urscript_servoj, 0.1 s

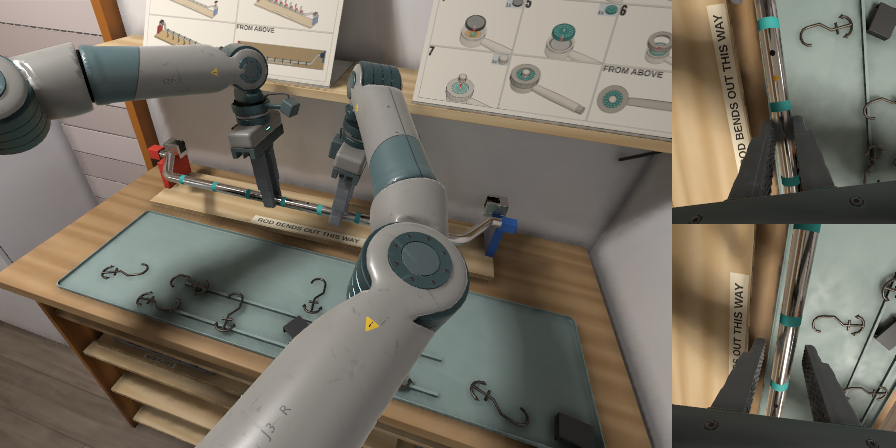R joints 97 20 -78 51 -85 100 116, 782 -175 162, -1 18 -98, -99 -11 -2, 42. L joints 112 -4 -124 39 -42 82 131, 766 -29 163, -2 -15 -99, -99 -12 4, 20. Torso joints 617. Base. Camera 237 -382 599, 73 28 -63, 39 -92 3
servoj([1.6850, 0.3571, -1.3577, 0.8883, -1.4875, 1.7377, 2.0205]) # right
rq_move(171) # right
servoj([1.9463, -0.0654, -2.1622, 0.6853, -0.7301, 1.4369, 2.2895]) # left
rq_move(215) # left
set_torso([0.617])
set_base([0.000, 0.000, 0.0000])

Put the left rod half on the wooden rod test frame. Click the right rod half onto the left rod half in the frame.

servoj([1.6228, 0.4980, -1.2958, 1.1542, -1.5052, 1.5516, 2.0911]) # right
servoj([1.9502, -0.0589, -2.1592, 0.6965, -0.7286, 1.4276, 2.2920]) # left
rq_move(254) # left
set_base([0.000, 0.000, 0.0001])
